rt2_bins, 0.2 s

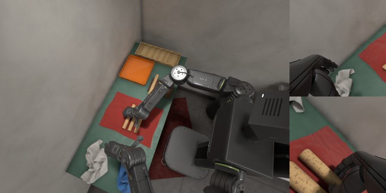R 585 13 823, 0 -2 -100, 100 3 0, 20, tips 12 24 104, 18 56 106, 4 56 105, -11 55 102, -23 52 92. L 521 219 1050, 1 1 -100, -100 0 -1, 81, tips 13 10 103, 18 -89 104, 3 -90 105, -11 -90 102, -24 -88 86. Base. Camera 383 213 1783, 15 -36 -92, -93 -36 -1

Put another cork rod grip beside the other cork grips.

0 126 128 128 128 128 128 240 128 128 128 128 128 128 128 128 128 128 128 128 128 128 128 128 128 128 128 128 128 0 128 128 128 128 128 128 128 128 128 128 128 128 128 128 128 128 128 128
